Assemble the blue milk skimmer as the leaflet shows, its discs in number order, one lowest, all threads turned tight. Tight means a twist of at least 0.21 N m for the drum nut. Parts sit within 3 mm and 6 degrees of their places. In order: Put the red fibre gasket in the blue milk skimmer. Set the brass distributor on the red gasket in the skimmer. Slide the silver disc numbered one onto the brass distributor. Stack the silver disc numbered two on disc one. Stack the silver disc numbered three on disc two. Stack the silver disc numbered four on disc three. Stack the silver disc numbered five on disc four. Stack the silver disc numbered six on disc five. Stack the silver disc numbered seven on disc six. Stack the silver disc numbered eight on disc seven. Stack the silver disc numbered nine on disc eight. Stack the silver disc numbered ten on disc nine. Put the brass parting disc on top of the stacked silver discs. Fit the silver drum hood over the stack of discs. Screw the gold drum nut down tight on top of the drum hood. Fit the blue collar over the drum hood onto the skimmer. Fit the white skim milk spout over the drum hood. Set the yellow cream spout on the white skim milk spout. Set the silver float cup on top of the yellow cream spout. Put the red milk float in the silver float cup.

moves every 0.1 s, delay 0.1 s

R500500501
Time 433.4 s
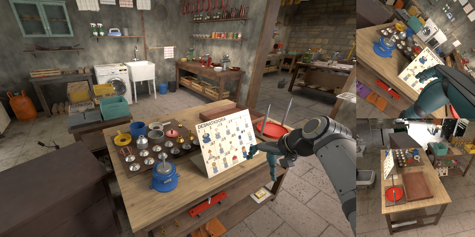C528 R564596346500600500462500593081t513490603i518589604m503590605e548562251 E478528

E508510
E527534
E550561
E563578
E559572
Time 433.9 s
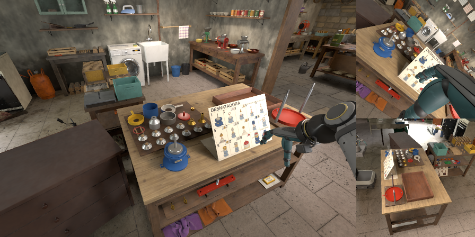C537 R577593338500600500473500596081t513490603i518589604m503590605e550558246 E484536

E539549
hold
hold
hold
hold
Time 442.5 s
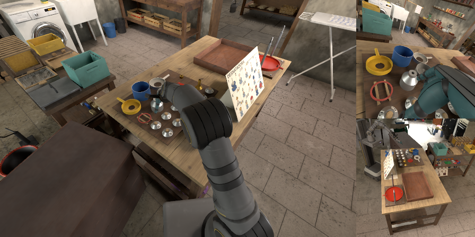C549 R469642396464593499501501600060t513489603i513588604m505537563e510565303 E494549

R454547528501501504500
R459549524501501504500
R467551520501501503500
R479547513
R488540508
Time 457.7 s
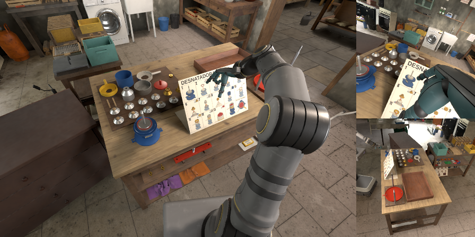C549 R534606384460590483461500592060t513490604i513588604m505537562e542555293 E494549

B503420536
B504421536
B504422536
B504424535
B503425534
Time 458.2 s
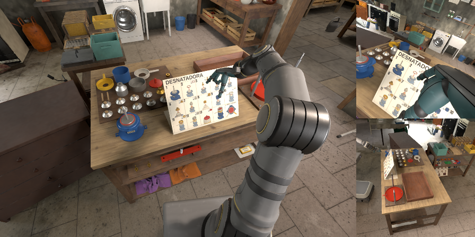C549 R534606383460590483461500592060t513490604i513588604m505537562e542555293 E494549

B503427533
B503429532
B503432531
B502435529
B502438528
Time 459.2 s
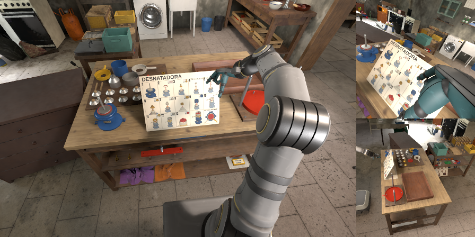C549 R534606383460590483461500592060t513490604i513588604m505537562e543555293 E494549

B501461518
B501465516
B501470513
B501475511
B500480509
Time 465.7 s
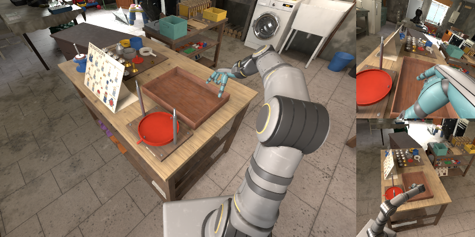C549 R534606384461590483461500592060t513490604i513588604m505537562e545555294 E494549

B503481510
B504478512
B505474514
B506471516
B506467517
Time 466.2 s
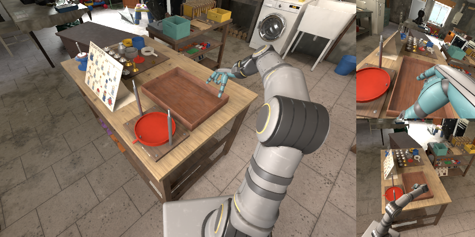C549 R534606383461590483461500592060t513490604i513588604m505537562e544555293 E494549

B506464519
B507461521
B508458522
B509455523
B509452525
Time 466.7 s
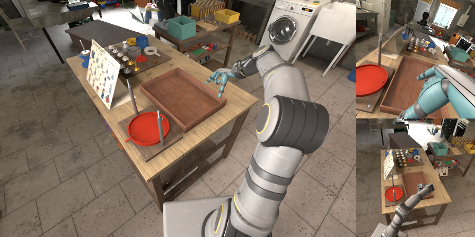C549 R534606383461590483461500592060t513490604i513588604m505537562e543555293 E494549

B510449527
B510447529
B511444530
B511441531
B512439532
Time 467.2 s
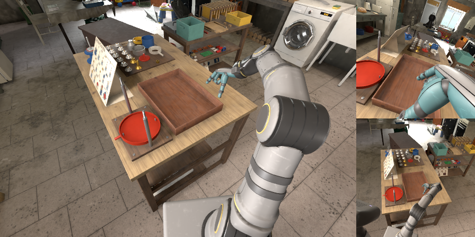C549 R534606384461590483461500592060t513490604i513588604m505537562e543555293 E494549

B513437534
B513435535
B513432536
B514431537
B515429538
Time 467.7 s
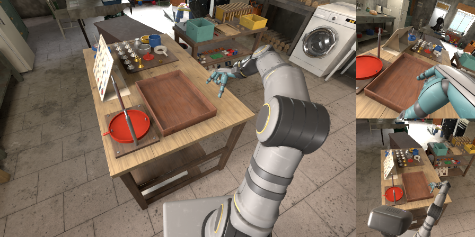C549 R534606384461590483461500592060t513490604i513588604m505537562e542555293 E494549

B515427538
B515425539
B515425540
B515424541
B516422541
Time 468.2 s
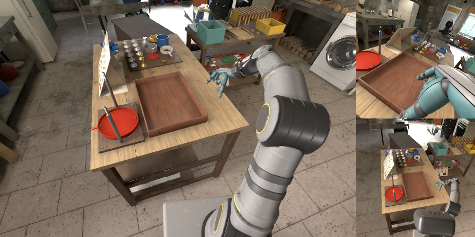C549 R534606383460590483461500592060t513490604i513588604m505537562e542555293 E494549

B516421542
B516421542
B516421542
B517420543
B517419543
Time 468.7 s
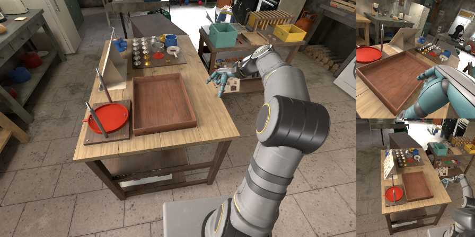C549 R534606384460590483461500592060t513490604i513588604m505537562e542555293 E494549

B517419543
B517419543
B517420543
B516420542
B516421542
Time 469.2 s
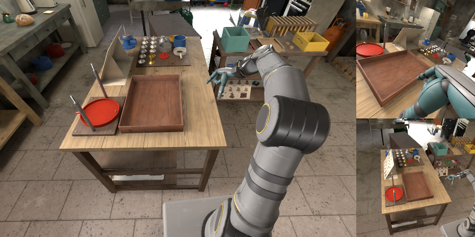C549 R534606383460590483461500592060t513490604i513588604m505537562e542555293 E494549

B516421542
B516422541
B516423541
B516425540
B515426540
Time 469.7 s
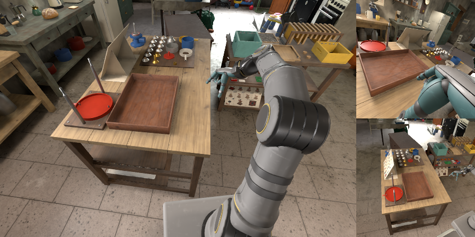C549 R534606384460590483461500592060t513490604i513588604m505537562e542555293 E494549

B514427539
B514428538
B514430536
B514432536
B513434535
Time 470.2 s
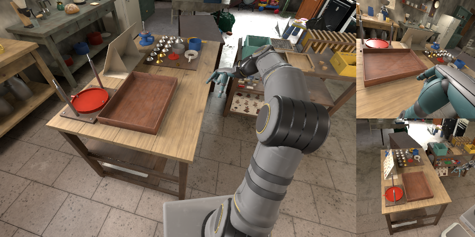C549 R534606383460590483461500592060t513490604i513588604m505537562e542555293 E494549

B513437534
B512439532
B512441531
B511443530
B511446529
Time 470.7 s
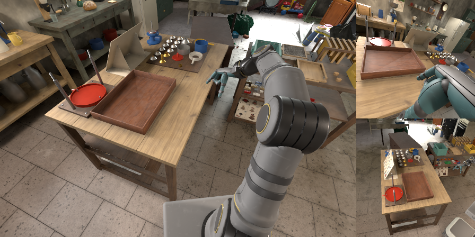C549 R534606384460590483461500592060t513490604i513588604m505537562e543555293 E494549

B510449527
B509452526
B508454524
B508457523
B508461521
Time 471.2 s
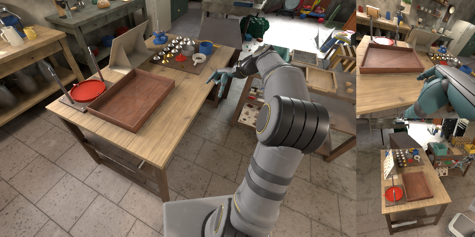C549 R534606383460590483461500592060t513490604i513588604m505537562e543555293 E494549

B507464519
B506467517
B505470516
B505474514
B504477512
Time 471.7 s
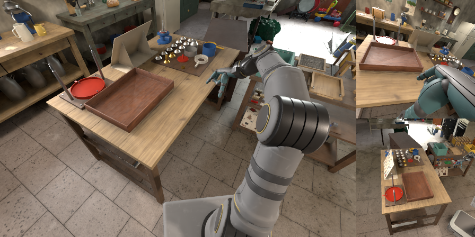C549 R534606383460590483461500592060t513490604i513588604m505537562e544555293 E494549

B503480510
B502484509
B502488507
B502491505
hold
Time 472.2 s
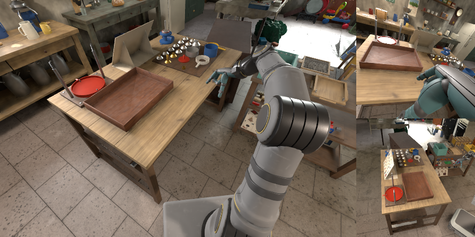C549 R534606383460590483461500592060t513490604i513588604m505537562e545555294 E494549

B501497502
B503495504
B506490510
B511484517
B515477524
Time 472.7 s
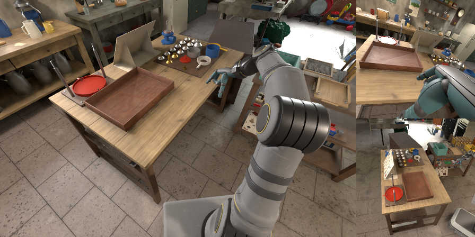C549 R534606384461590483461500592060t513490604i513588604m505537562e545555293 E494549

B520470531
B524465537
B528460543
B531455548
B534450553
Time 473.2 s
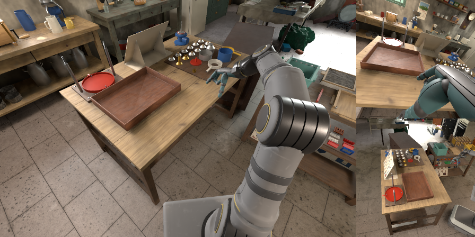C549 R534606384461590483461500592060t513490604i513588604m505537562e544555292 E494549

B537446557
B540444560
B542441563
B543439565
B544438567
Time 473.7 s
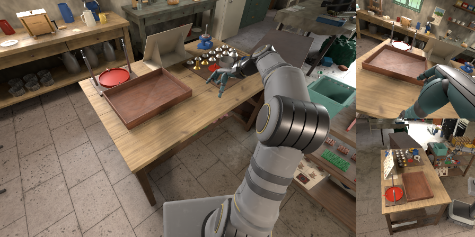C549 R534606384461590483461500592060t513490604i513588604m505537562e543555291 E494549

B545438568
B545437568
B545438567
B544439565
B542442562
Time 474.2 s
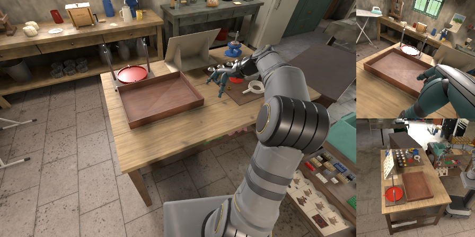C549 R534606384460590483461500592060t513490604i513588604m505537562e543555291 E494549

B539444559
B536448556
B534451552
B531456547
B527461542
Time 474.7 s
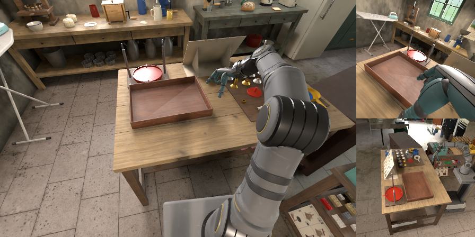C549 R534606383460590483461500592060t513490604i513588604m505537562e543555292 E494549

B523466536
B519472530
B514478523
B510485516
B506491509
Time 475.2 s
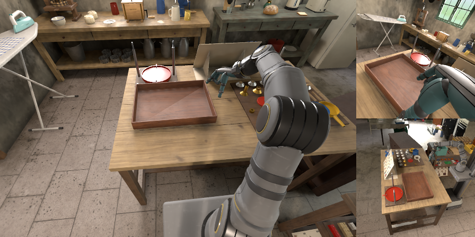C549 R534606383460590483461501592060t513490604i513588604m505537562e544555293 E494549

hold
hold
hold
B502500500
B511501499
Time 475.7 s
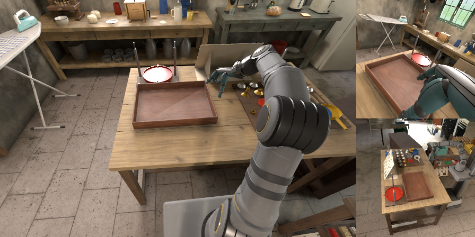C549 R534606383460590483461500592060t513490604i513588604m505537562e545555294 E494549

B523502498
B536504497
B547505497
B557507496
B563507495
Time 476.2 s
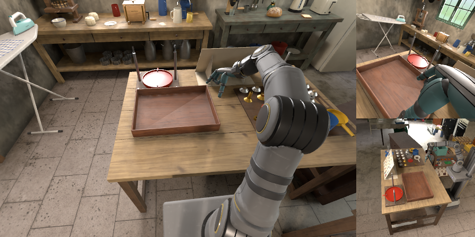C549 R534606384460590483461500592060t513490604i513588604m505537562e546555292 E494549

B567507495
B568507495
B567507495
B562507495
B555506496
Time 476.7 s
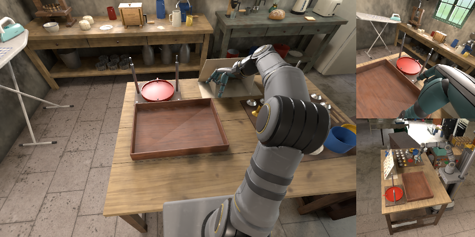C549 R534606383460590483461501592060t513490604i513588604m505537562e546555290 E494549

B545505497
B534504498
B521503498
hold
hold
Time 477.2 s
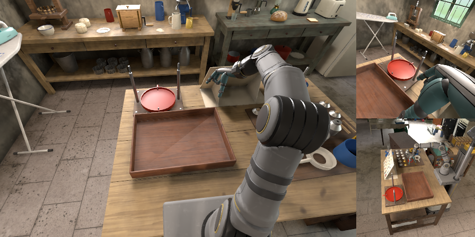C549 R534606383461590482461501592060t513490604i513588604m505537562e545555292 E494549

hold
hold
hold
hold
hold
R512506502500504500500t500507501i500496501
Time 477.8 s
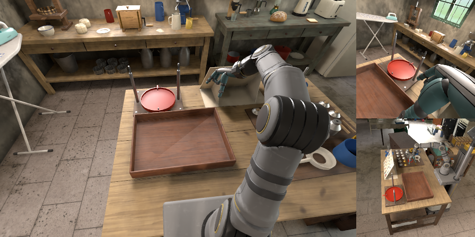C549 R534606383460590483461500592060t513490604i513588604m505537562e545555294 E494549

R525512504500508500500t500513501i500491501
R542521506500513500500t500514501i500489501
R554527508500517500500t500511500i500488500
R561531509500519500500t500511500i500489500
R564532510500520500500t500511500i500489500
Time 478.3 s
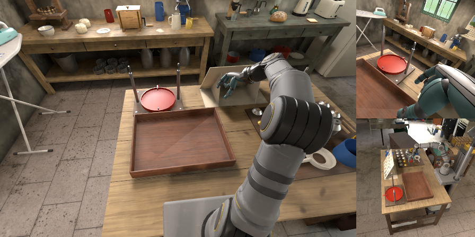C549 R547612386458590489475500597037t513506605i513574605m505537562e548556295 E494549

R565533510500520499500t500505500i500495500
R565533510500521499500t500502500i500495500
R565533509500521499500t500501500
R564533509501521500500t500499500i500498500
R565533509501521499500t500503499i500495499m500500498
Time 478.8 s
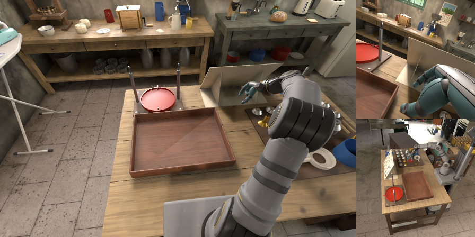C549 R573626390457590500503501600025t513513605i513565605m505537562e556561299 E494549

R564533510501521499500t500501500i500498500m500499500
R564533510500521499500t500504499i500496499m500500499
R564533510500521499500t500501500i500502500m500500501
R563533510500521500500
R562534510501520499500t500499500
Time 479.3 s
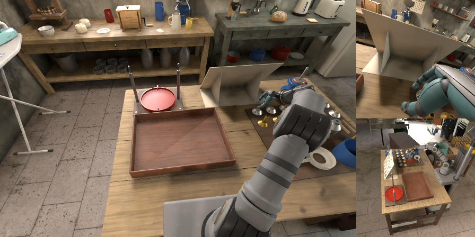C549 R599639394459590513531501595021t513516604i513562605m505537562e565571305 E494549

R556539509501518499500
R547543507501515499500
R533543505500511500500
R519538504500507500500
R508525502
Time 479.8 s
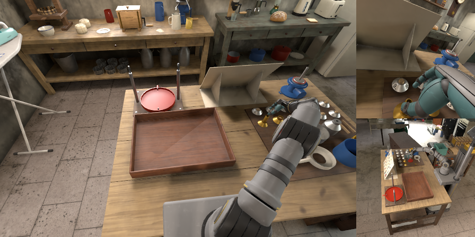C549 R619655397463590521551501586023t513515604i513564605m505537562e573588310 E494549

hold
hold
R499501500
hold
hold
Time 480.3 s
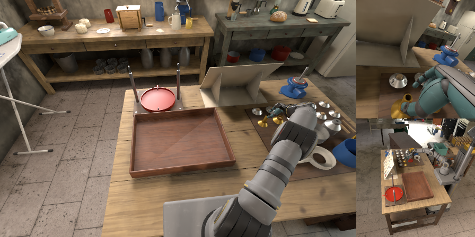C549 R621660397464590522553500585023t513515604i513564605m505537562e575593310 E494549

R500510503
R500519504
R500525504
R500522503
R500515501501500499500
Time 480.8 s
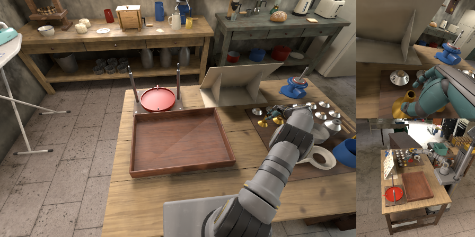C549 R621666398463590522553501585023t513515604i513564605m505537562e575596311 E494549

hold
hold
hold
hold
Rt500505500i500495500
Rt500511500i500490500
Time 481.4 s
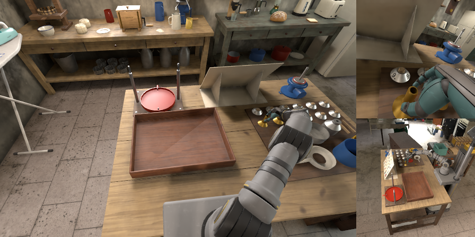C549 R621669399464591523553499585023t513515604i513564605m505537562e576599311 E494549

Rt500511500i500489500
Rt500501500i500498500
Rt500505499i500495499m500500499
Rt501511497i502490497m500500497
Rt501516495i502485495
Rm500500497
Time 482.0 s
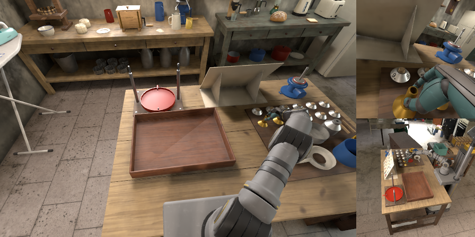C549 R621669399464591523553500585008t513525604i513553605m505537561e576599311 E494549

R500498500m500500497
R500495500i502486496
R500486500m500500497
R498473500
R493459500500499500500
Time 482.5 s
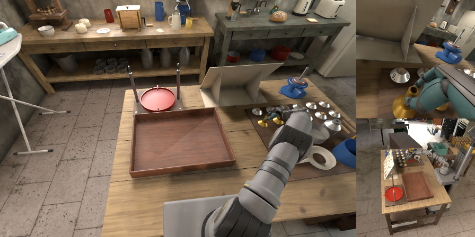C549 R621668399464591523553500585006t513526604i513553605m505537557e576598311 E494549

R486448499500498500500t502513496i502486495m500500498
R475443499500496500500
R464442498500494500500
R454443498499493500500m500501498
R449445497499492501500
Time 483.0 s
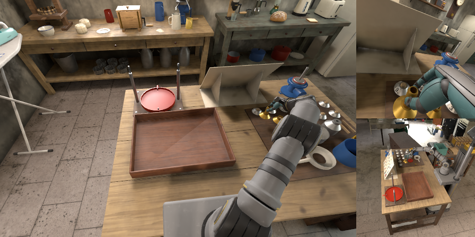C549 R614649398464591522550499587006t513526604i513553605m505537554e571583309 E494549

R446446497499491501500
R446447497500491501500
R445447497500491500500
R445447497500491500500
R445447497500491500500
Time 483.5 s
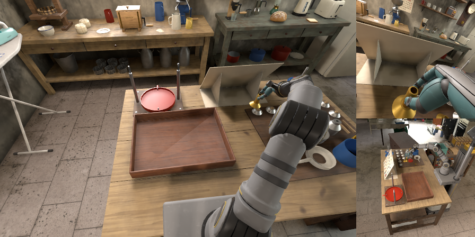C549 R593627397461591517540499592007t513526604i513553605m505538552e559566303 E494549

R446447497499491500500
R446447497499491500500
R446447497499491501500
R451452497500491501500
R460460498500493501500
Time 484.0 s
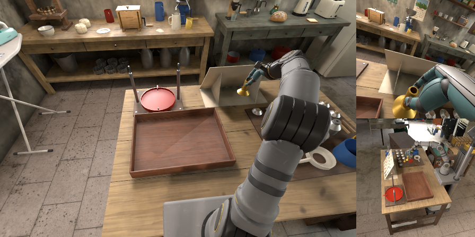C549 R571606396460591512528500596007t513526604i513553605m505538552e548556296 E494549

R472472499500495500500
hold
R494493500
hold
hold
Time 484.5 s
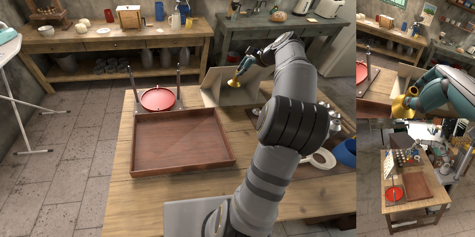C549 R559595395459591509522500598007t513526604i513553605m505538552e545554293 E494549

hold
hold
B497502496
B492504490
B486508482
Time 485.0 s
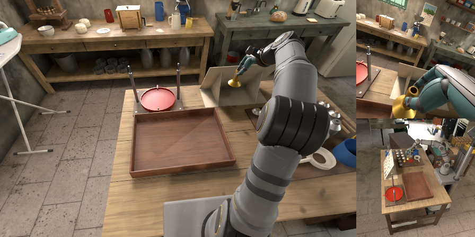C549 R559595395459591509522500598007t513526604i513553605m505538552e544554292 E494549

B480511475
B473515467
B467518460
B462521453
B458524447
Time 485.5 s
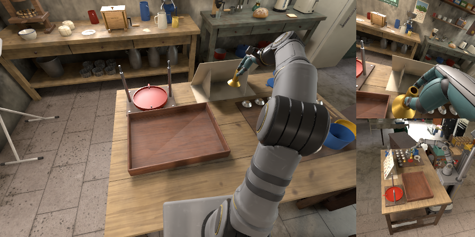C549 R559595395459591509522500598007t513526604i513553605m505538552e544554292 E494549

B454527441
B449530435
R499499499 B445532430
B442535426
B440537423
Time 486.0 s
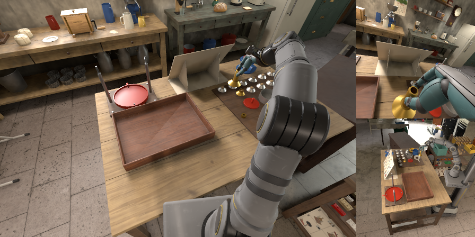C549 R559595395459591509522500598007t513526604i513553605m505538552e544554293 E494549

B437538420
B435539417
B434540415
B434541414
B433541414
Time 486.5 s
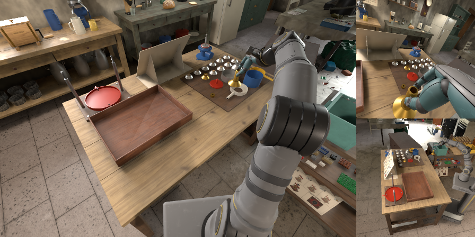C549 R559595395459591509522500598007t513526604i513553605m505538552e544554293 E494549

B433541415
B434540416
B436539418
B439538421
B441536424
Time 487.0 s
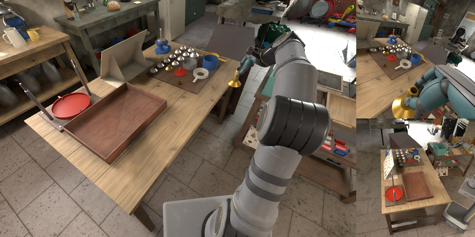C549 R559595395459591509522500598007t513526604i513553605m505538552e544554293 E494549

B444534428
B447531432
B451529437
B455526443
B459523450
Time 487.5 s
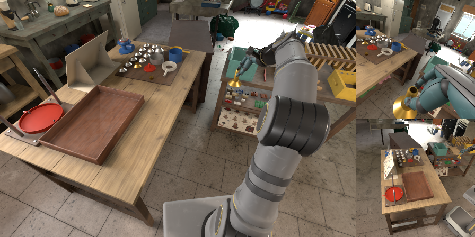C549 R559595395459591509522500598007t513526604i513553605m505538552e545554293 E494549

B464520456
B470517463
B476513470
B482510477
B488506485
